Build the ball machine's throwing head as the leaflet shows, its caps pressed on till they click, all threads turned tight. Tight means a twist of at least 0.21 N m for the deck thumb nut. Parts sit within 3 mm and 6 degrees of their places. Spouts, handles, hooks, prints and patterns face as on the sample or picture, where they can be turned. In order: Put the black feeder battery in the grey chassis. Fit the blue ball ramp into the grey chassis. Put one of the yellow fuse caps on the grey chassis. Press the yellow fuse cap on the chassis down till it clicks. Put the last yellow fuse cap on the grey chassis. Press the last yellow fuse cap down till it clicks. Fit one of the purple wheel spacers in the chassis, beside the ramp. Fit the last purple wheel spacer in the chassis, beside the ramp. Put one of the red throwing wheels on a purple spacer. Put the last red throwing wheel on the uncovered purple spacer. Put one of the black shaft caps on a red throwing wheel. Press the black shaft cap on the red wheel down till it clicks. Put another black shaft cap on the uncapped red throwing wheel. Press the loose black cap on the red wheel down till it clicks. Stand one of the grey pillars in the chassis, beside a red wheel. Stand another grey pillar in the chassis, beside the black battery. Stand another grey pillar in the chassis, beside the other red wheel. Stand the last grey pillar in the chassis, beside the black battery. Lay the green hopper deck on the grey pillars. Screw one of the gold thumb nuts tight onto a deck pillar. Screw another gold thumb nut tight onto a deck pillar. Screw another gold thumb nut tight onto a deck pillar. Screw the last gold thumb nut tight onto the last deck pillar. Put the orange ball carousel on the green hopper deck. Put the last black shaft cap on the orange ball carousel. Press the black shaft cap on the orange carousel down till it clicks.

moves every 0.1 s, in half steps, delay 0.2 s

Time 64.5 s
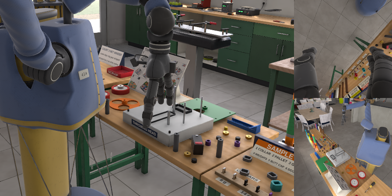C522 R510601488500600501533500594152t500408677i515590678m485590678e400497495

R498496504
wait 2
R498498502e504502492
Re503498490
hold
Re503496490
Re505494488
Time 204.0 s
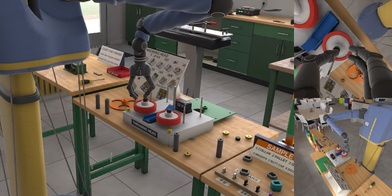C522 R495656663505600500401505511026t500477673i515526678m485526678e570531603

R490494507t500480506
R475490515t500481504
R446492529t500486502
R418496543t500500499e490512597
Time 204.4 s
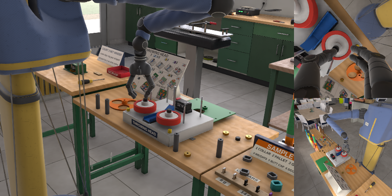C522 R493654664502600500401502511045t500464680i515531678m485531678e571530604

R405500552t500509497
R401504554500498504500t500511497
R401508552
R405510550500500504500t500503499
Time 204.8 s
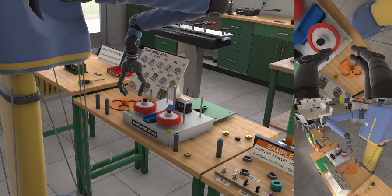C522 R478654673500600500401500511047t500462679i515532678m485531678e566535629

R407514549500500504500t500501499e454536605
R409520549500500504500e454530599
R422528543500500504500e457508589
R440532532e468502566
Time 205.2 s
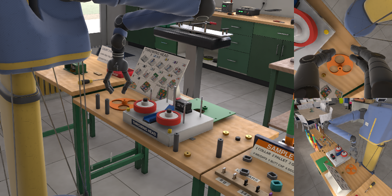C522 R458657684498600500401498511042t500467677i515532678m485531678e556542654

R469530518502500502500e483512525
R488528505e500520494
R498516498
hold
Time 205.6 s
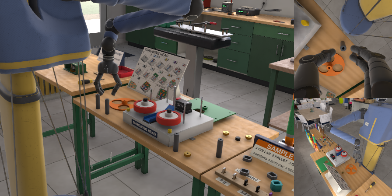C522 R448664690496600500401496511042t500467677i515532678m485531678e550544664

hold
hold
hold
R498500500
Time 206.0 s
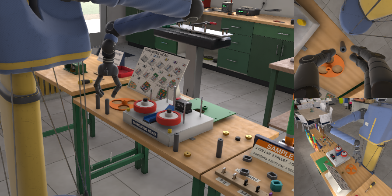C522 R448665689495600501401495511042t500467677i515532678m485531678e550544664

hold
hold
hold
R496500500
